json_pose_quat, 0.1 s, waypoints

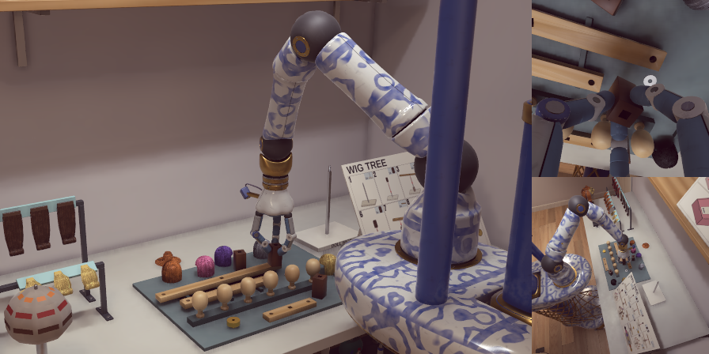R 483 73 95, 0 0 -100, -24 -97 0, 21, tips 0 -15 145, 19 9 147, -19 9 147. Base. Camera -736 963 747, 78 -55 -30, -58 -82 1
{"arm": {"position": [0.483, 0.073, 0.095], "rotation": [0.002, -0.993, 0.121, 0.001], "gripper": 0.021, "thumb": [0.000, -0.015, 0.145], "index": [0.019, 0.009, 0.147], "middle": [-0.019, 0.009, 0.147]}, "base": [0.000, 0.000, 0.000]}

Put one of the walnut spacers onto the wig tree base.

{"arm": {"position": [0.502, 0.033, 0.123], "gripper": 0.007, "thumb": [0.000, -0.009, 0.143], "index": [0.006, 0.003, 0.141], "middle": [-0.006, 0.005, 0.141]}, "base": [0.000, 0.000, -0.001]}
